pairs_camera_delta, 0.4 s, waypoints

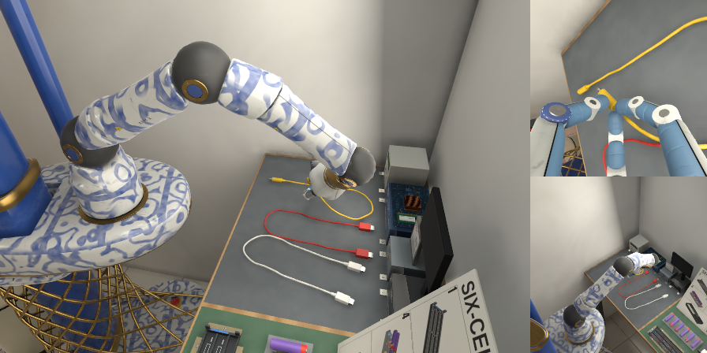R 129 27 920, -17 18 97, 23 96 -14, 9, tips 0 -21 147, 8 0 143, -8 0 143. Base. Camera 651, -4 -79 -62

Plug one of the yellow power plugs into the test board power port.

position x=+40 y=+2 z=-5 rotation rx=+1.0 ry=+20.8 rz=+15.8 grip=-4 thumb thumb_x=+0 thumb_y=+0 thumb_z=+0 index index_x=-13 index_y=-1 index_z=-7 middle middle_x=+12 middle_y=-1 middle_z=-6 | base forward=+0 left=+0 turn_left=+0.0
